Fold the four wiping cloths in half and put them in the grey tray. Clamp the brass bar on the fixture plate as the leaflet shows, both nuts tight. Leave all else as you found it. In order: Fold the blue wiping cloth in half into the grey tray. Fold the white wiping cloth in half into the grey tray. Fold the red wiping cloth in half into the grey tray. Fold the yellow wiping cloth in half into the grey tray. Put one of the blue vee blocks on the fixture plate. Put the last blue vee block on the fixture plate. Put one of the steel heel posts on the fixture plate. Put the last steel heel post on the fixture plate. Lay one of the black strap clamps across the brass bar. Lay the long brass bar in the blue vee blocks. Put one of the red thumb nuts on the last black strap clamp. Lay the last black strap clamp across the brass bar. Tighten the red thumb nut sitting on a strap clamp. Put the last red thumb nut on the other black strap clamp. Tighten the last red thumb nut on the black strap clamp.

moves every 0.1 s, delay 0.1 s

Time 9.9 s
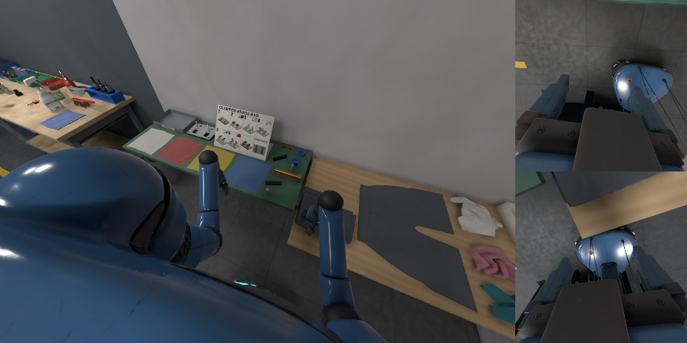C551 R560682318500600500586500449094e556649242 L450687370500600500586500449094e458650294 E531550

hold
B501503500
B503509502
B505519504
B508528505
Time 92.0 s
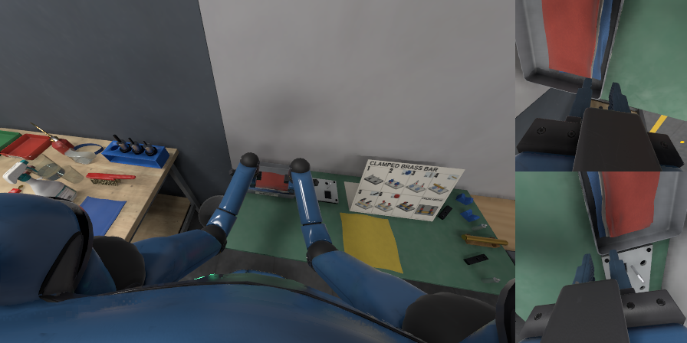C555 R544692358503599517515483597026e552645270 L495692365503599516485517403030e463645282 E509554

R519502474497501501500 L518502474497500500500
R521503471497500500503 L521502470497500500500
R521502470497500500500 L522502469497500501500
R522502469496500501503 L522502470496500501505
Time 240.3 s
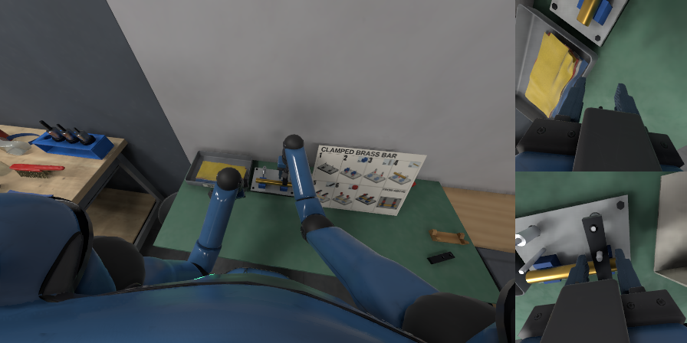C555 R535677365500600500599500485042e548634288 L482666341505593535523533408046e453653257 E509554

R502483493504500499500
R505483486507500499503
R507486477509500499500
R510488470510500498504
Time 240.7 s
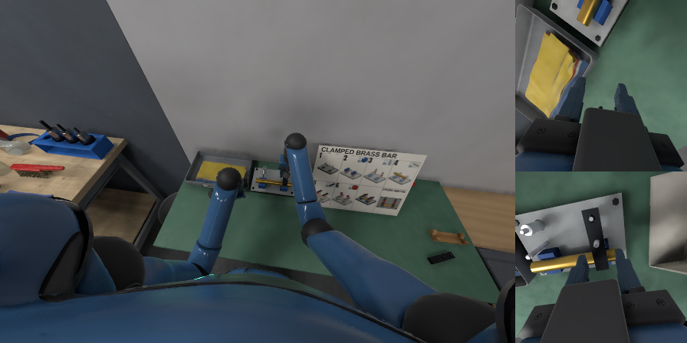C555 R536670362501600507599500486042e548637283 L482666341505593535523533408046e453653257 E509554

R514491465511500498500
R517494462511500498503
R520496462509500498500
R522498464508500498500
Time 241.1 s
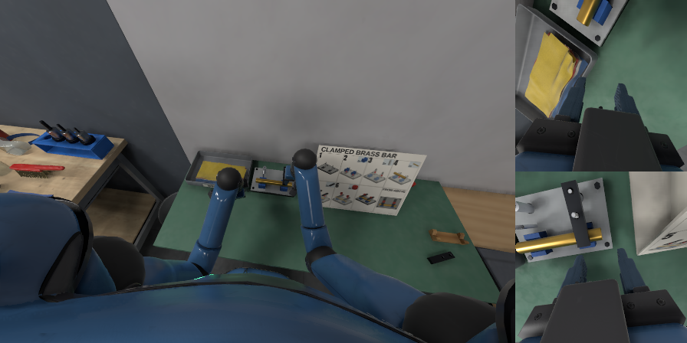C555 R542665348503597524599500486049e551647265 L482666341505593535523533408046e453653257 E509554

R522500468507500499500
R519500473505500499503
R514500481503500499500
R509500488502501499500
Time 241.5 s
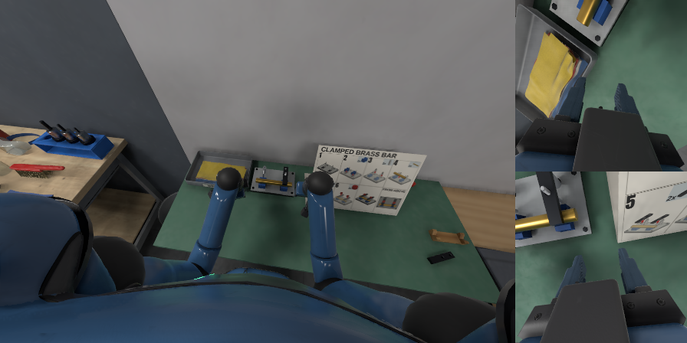C555 R551665334505594534599500486052e555652247 L482666341505593535523533408046e453653257 E509554

R504500494
R501500498500500500500
hold
hold
